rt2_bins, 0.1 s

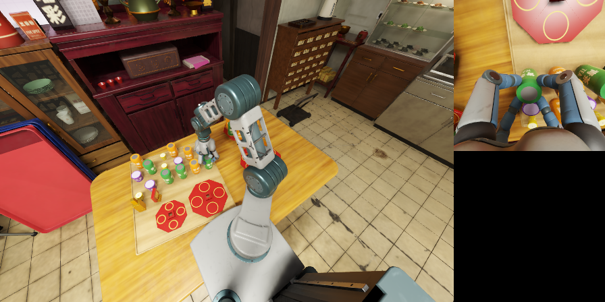R 506 -46 843, 0 0 -100, 82 57 0, 46, tips 0 -33 157, 32 0 157, 0 33 157, -33 0 157. Base. Camera 5 124 1545, 54 -32 -78, -51 -86 0

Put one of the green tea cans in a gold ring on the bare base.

0 128 127 132 128 128 128 204 128 128 128 128 128 128 128 128 128 128 128 128 128 128 128
